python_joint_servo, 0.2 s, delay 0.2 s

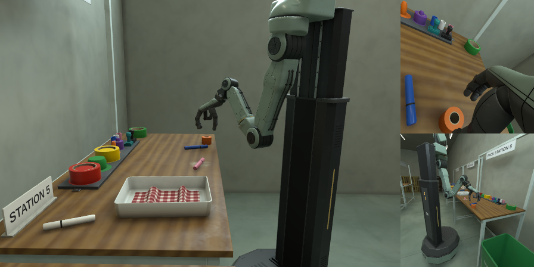R joints 94 13 124 19 -103 -22, 131 -488 938, 0 0 -100, 48 -88 0, 72, tips 19 11 149, 30 101 150, 8 102 150, -13 48 80. Torso joints 619. Base. Camera 962 826 1246, -50 -84 -22, -86 51 1
arm.servo_j([1.635, 0.226, 2.159, 0.339, -1.805, -0.384])
arm.gripper.move(0.072)
arm.move_thumb(0.019, 0.011, 0.149)
arm.move_index(0.030, 0.101, 0.150)
arm.move_middle(0.008, 0.102, 0.150)
arm.move_ring(-0.013, 0.048, 0.080)
torso.move(0.619)
base.move(0.000, 0.000, 0.000)

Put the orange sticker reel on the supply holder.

arm.servo_j([1.634, 0.154, 2.090, 0.328, -1.670, -0.433])
arm.gripper.move(0.070)
arm.move_thumb(0.019, 0.013, 0.149)
arm.move_index(0.030, 0.100, 0.150)
arm.move_middle(0.008, 0.101, 0.150)
